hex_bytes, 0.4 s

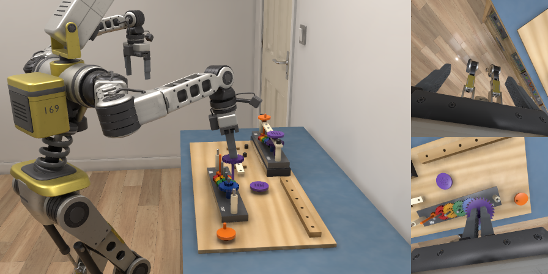R 68 424 1085, 18 98 0, 4 0 -100, 6. L -267 320 1670, 0 100 0, 70 0 -71, 110. Base. Camera 610, 0 33 94, 100 1 0

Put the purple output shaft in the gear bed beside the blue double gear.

76B819A7E80B8067EDFF6800800800800800800000800800800
